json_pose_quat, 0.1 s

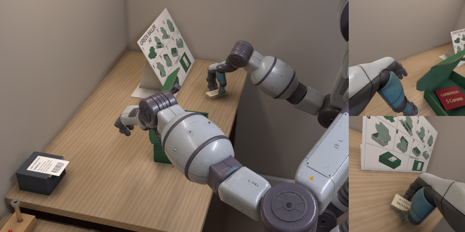R 592 -403 26, 2 -1 -100, 69 -72 2, 36, tips 21 25 154, 30 80 155, 5 81 155. L 716 214 192, -9 -44 -89, -98 20 0, 95, tips 22 -1 153, 30 -116 155, 6 -116 155. Base. Camera 327 1342 1028, 21 -81 -54, -97 -26 1
{"right": {"position": [0.592, -0.403, 0.026], "rotation": [0.008, 0.927, 0.375, 0.005], "gripper": 0.036, "thumb": [0.021, 0.025, 0.154], "index": [0.030, 0.080, 0.155], "middle": [0.005, 0.081, 0.155]}, "left": {"position": [0.716, 0.214, 0.192], "rotation": [0.177, 0.614, -0.755, 0.145], "gripper": 0.095, "thumb": [0.022, -0.001, 0.153], "index": [0.030, -0.116, 0.155], "middle": [0.006, -0.116, 0.155]}, "base": [0.000, 0.000, 0.000]}

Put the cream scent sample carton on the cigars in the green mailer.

{"right": {"position": [0.591, -0.403, 0.047], "rotation": [0.009, 0.927, 0.375, 0.005], "gripper": 0.021, "thumb": [0.022, 0.034, 0.153], "index": [0.030, 0.075, 0.153], "middle": [0.006, 0.079, 0.154]}, "left": {"gripper": 0.077, "thumb": [0.022, -0.011, 0.153], "index": [0.030, -0.106, 0.155], "middle": [0.006, -0.105, 0.155]}}
